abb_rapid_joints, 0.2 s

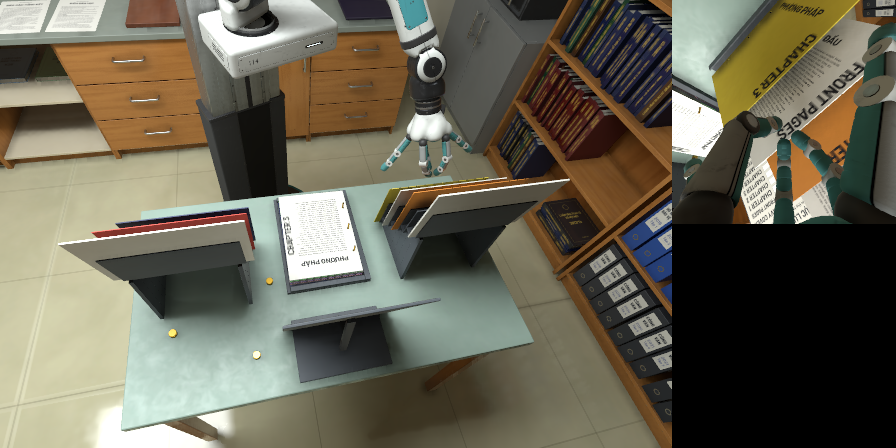R joints -25 33 112 -45 15 92, 616 205 304, 44 0 -90, 80 -44 39, 18, tips 0 -17 147, 113 -37 129, 11 14 147, -10 14 147, -111 -36 131. Torso joints 897. Base. Camera 990 -401 978, -43 37 -82, 56 83 8
MoveAbsJ [-24.6,32.9,112.1,-44.5,15.1,92.2], vmax, fine, tool0;
g_MoveTo 18.1;
Set_thumb [0.0,-17.0,146.7];
Set_index [112.8,-36.7,129.0];
Set_middle [10.6,13.7,146.6];
Set_ring [-9.8,13.7,146.5];
Set_little [-111.1,-36.3,130.8];
Set_torso [897.2];
Set_base [0.0,0.0,0.0];

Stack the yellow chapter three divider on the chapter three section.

MoveAbsJ [-25.5,35.2,112.6,-54.3,14.0,102.8], vmax, fine, tool0;
Set_thumb [0.0,-16.5,146.2];
Set_index [112.5,-36.4,129.4];
Set_middle [10.5,13.5,146.6];
Set_ring [-9.9,13.5,146.5];
Set_little [-112.8,-37.0,129.1];
Set_base [0.1,-0.1,0.0];
